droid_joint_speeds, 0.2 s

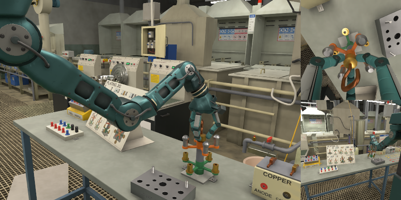R joints 10 46 76 -23 -89 -150, 632 -138 159, 0 0 -100, -69 72 0, 31, tips 0 -25 151, 20 11 151, -20 12 151. Torso joints 716. Base. Camera -85 -585 491, 69 68 -24, 71 -71 1

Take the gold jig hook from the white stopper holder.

[0.06, -0.03, 0.07, 0.30, 0.09, -0.40, 1.00, 0.000, 0.074, -0.031, -0.098, -0.055, -0.056, 0.099, -0.054, -0.056, 0.000, 0.000, 0.000, 0.00]
